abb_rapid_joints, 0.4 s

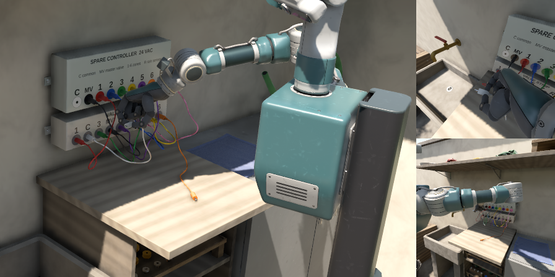R joints 111 68 -118 115 76 -37 66, 546 -175 202, 1 46 -89, 100 -5 -1, 1, tips 17 36 106, 19 58 107, 7 45 62, -10 43 55, -22 42 50. Torso joints 730. Base. Camera -255 1251 864, 35 -86 -38, -91 -41 9
MoveAbsJ [110.7,68.3,-118.2,114.5,75.5,-36.6,66.3], vmax, fine, tool0;
g_MoveTo 0.7;
Set_thumb [17.5,35.7,105.8];
Set_index [18.7,57.6,107.0];
Set_middle [6.7,45.3,62.2];
Set_ring [-9.8,42.6,55.4];
Set_little [-22.1,41.9,50.3];
Set_torso [729.6];
Set_base [0.0,0.0,0.0];

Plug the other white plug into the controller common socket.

MoveAbsJ [107.5,56.5,-111.7,114.4,51.9,-63.7,117.9], vmax, fine, tool0;
g_MoveTo 0.0;
Set_thumb [20.5,54.2,94.3];
Set_index [22.4,41.0,96.6];
Set_middle [6.7,45.3,62.1];
Set_ring [-9.9,42.1,55.8];
Set_little [-21.6,42.1,50.4];
Set_torso [726.8];
Set_base [0.2,0.0,0.0];
